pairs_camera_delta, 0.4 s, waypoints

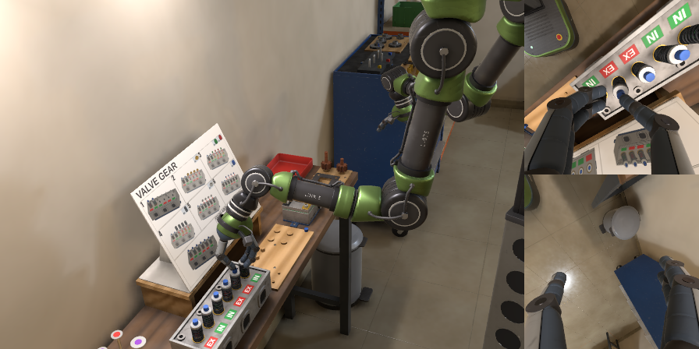R 507 -141 1995, -5 71 70, -69 -53 49, 126, tips 0 -75 146, 12 74 147, -12 74 147. L -60 226 1364, 7 86 50, -92 25 -30, 18, tips 0 19 146, 12 -16 146, -12 -16 146. Base. Camera 1867, -8 -86 -50

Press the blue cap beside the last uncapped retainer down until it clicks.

R: position x=+0 y=+0 z=+0 rotation rx=-0.6 ry=-0.1 rz=-0.3 | L: position x=+7 y=+17 z=+10 rotation rx=+0.0 ry=+0.3 rz=-0.3 grip=-3 thumb thumb_x=+0 thumb_y=-4 thumb_z=-1 index index_x=+0 index_y=+0 index_z=+0 middle middle_x=+0 middle_y=+0 middle_z=+0 | base forward=+0 left=+0 turn_left=+0.0
